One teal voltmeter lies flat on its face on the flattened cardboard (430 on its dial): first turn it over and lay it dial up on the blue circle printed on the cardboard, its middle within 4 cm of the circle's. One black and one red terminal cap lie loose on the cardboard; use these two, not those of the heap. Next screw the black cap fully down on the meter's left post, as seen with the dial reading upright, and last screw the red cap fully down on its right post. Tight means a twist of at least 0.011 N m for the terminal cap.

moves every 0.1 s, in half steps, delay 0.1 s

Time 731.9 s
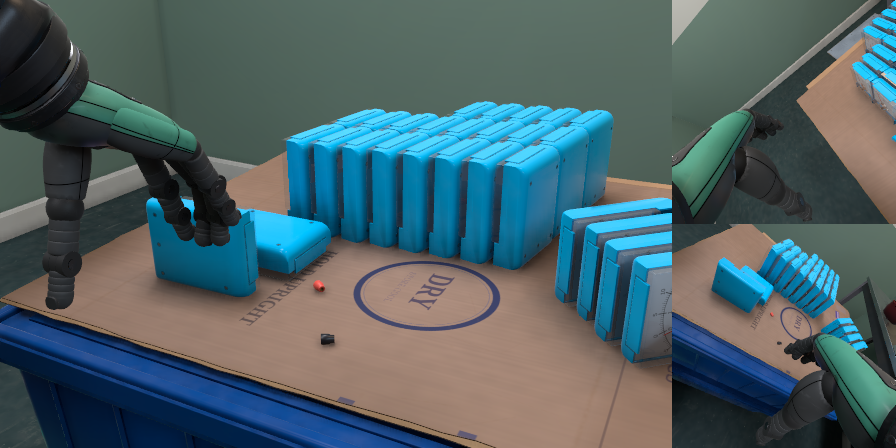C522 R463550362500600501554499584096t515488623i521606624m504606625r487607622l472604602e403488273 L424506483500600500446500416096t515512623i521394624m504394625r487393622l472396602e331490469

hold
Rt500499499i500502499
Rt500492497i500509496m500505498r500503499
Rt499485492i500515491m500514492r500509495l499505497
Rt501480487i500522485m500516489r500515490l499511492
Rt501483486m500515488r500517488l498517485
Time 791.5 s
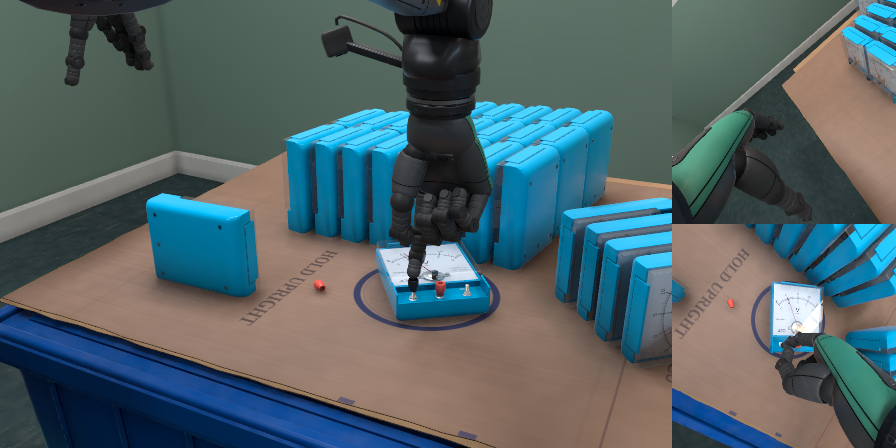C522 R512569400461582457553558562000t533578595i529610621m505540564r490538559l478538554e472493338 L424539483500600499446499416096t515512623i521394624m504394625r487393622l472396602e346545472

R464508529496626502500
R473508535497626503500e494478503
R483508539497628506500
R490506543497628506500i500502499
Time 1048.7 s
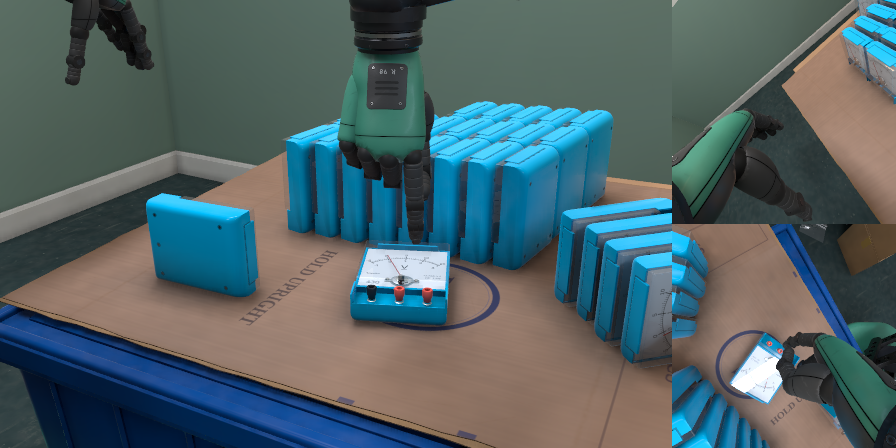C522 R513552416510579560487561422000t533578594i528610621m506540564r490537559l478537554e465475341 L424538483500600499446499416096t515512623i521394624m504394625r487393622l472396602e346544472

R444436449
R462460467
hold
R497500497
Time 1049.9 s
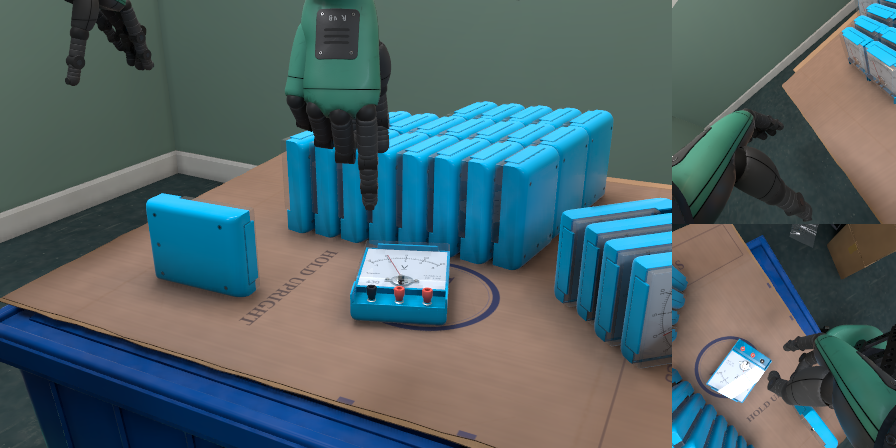C522 R506543409510580560487561422066t522511628i522605624m504578624r487558616l477544597e460473331 L424539483500600499446499416096t515512623i521394624m504394625r487393622l472396602e346545472

Rt491466495m500535508l493567519
Rm500518500r501527501l498540498
Rr501515498l501513495
Rl500507496
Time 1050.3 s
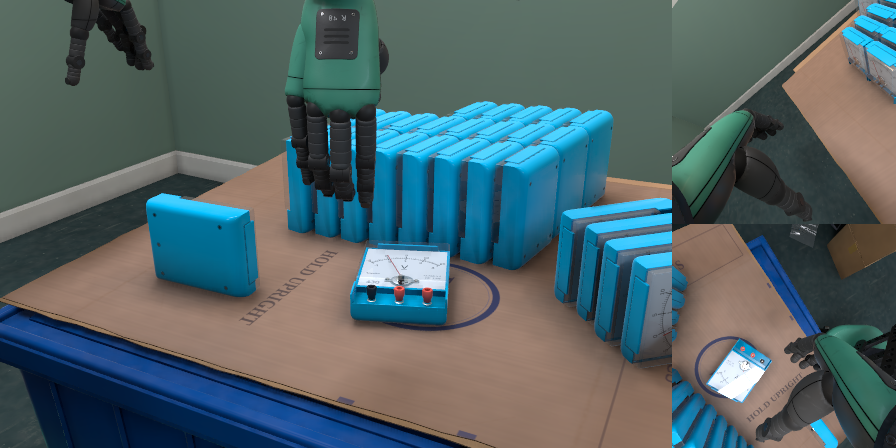C522 R506543409510580560487561422096t516489623i521606624m504604626r487601623l473598605e460473331 L424539483500600499446499416096t515512623i521394624m504394625r487393622l472396602e346545472

hold
Rr500501499l500503498
Rl500501499
Rl500501500
hold
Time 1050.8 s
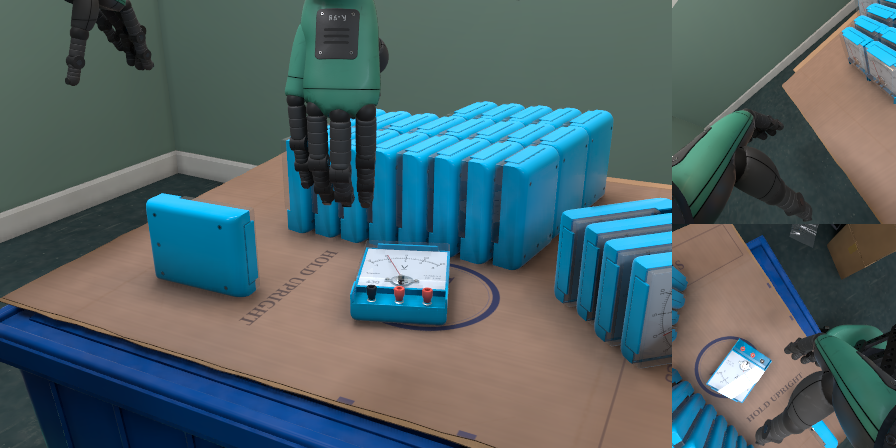C522 R506543409510580560487561422096t516488623i521606624m504606626r487606622l472604602e460473331 L424539483500600499446499416096t515512623i521394624m504394625r487393622l472396602e346545472

hold
hold
hold
hold
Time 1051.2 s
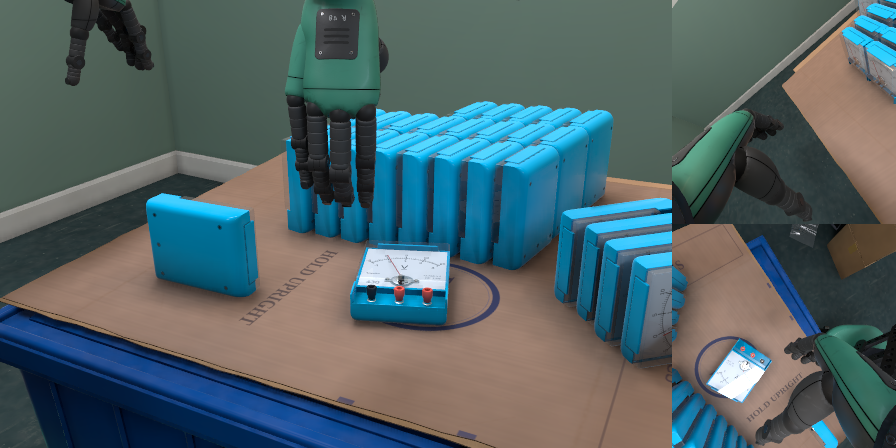C522 R506543409510580560487561422096t515488623i521606624m504606626r487607621l472605602e460473331 L424539483500600499446499416096t515512623i521394624m504394625r487393622l472396602e346545472

hold
hold
hold
hold
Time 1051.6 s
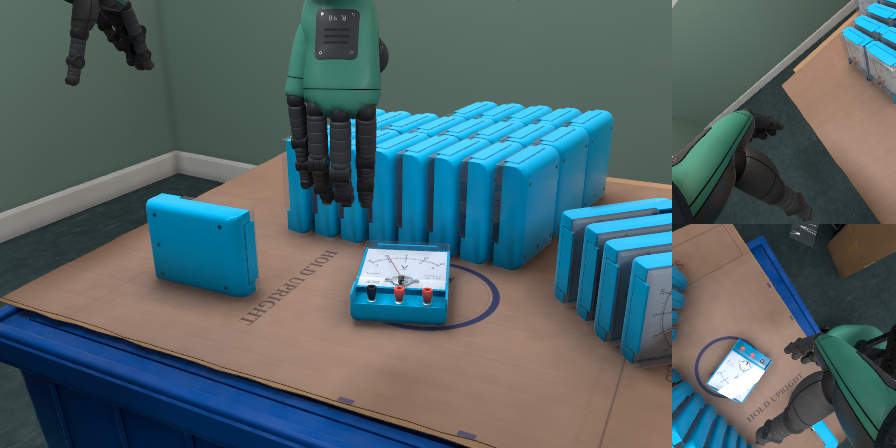C522 R506543409510580560487561422096t515488623i521606624m504606626r487607621l472605602e460473331 L424539483500600499446499416096t515512623i521394624m504394625r487393622l472396602e346545472

hold
hold
hold
hold
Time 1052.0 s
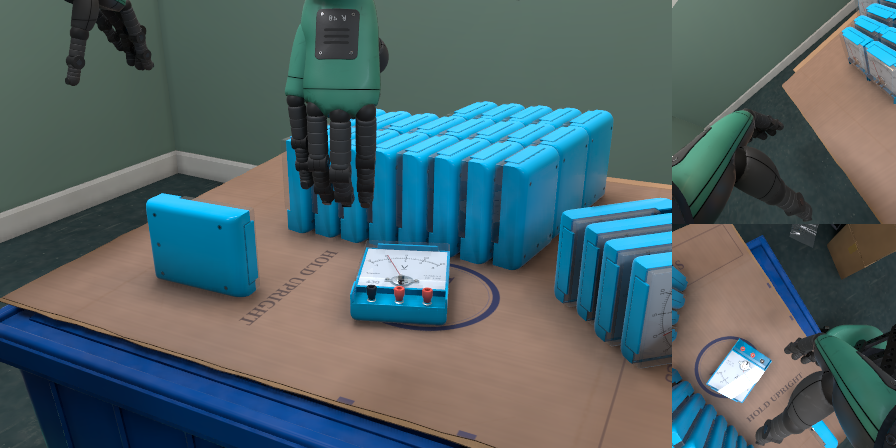C522 R506543409510580560487561422096t515488623i521606624m504606626r487607621l472605602e460473331 L424539483500600499446499416096t515512623i521394624m504394625r487393622l472396602e346545472

done
